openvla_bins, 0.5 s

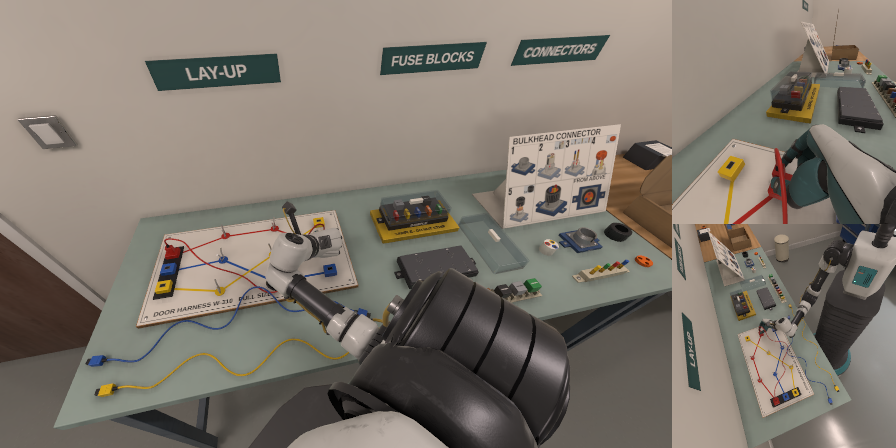R -34 42 830, -13 8 99, 97 -20 14, 5, tips 16 33 124, 15 61 125, 7 45 63, -10 42 56, -22 41 51. Base. Head -52 45. Camera 680, 0 -70 -71

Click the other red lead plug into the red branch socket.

128 129 128 128 106 104 0 128 128 128 128 128 128 128 128 128 128 128 128 128 128 128 128 128 128 128 128
